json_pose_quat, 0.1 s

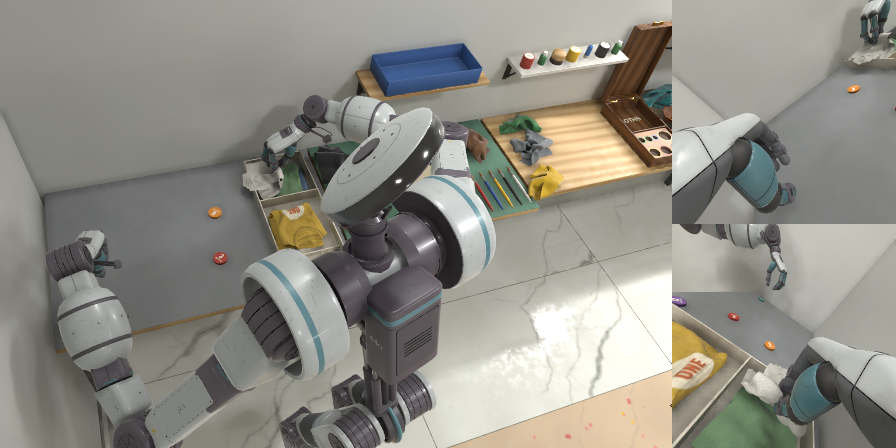R 756 -233 89, 4 15 -99, 22 96 16, 0, tips 22 44 154, 29 63 155, 5 58 153. L 641 403 142, 7 -3 -100, -92 39 -8, 30, tips 21 -33 153, 30 -83 155, 6 -83 154. Base. Camera -381 511 1531, 45 -42 -78, -58 -81 10
{"right": {"position": [0.756, -0.233, 0.089], "rotation": [0.010, 0.114, 0.990, 0.078], "gripper": 0.000, "thumb": [0.022, 0.044, 0.154], "index": [0.029, 0.063, 0.155], "middle": [0.005, 0.058, 0.153]}, "left": {"position": [0.641, 0.403, 0.142], "rotation": [0.020, -0.550, 0.834, -0.034], "gripper": 0.030, "thumb": [0.021, -0.033, 0.153], "index": [0.030, -0.083, 0.155], "middle": [0.006, -0.083, 0.154]}, "base": [0.000, 0.000, 0.000]}

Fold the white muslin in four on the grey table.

{"right": {"position": [0.750, -0.259, 0.077], "rotation": [0.016, 0.121, 0.987, 0.102], "thumb": [0.025, 0.080, 0.139], "index": [0.029, 0.039, 0.144], "middle": [0.007, 0.051, 0.149]}, "left": {"position": [0.641, 0.402, 0.142], "middle": [0.005, -0.083, 0.154]}}
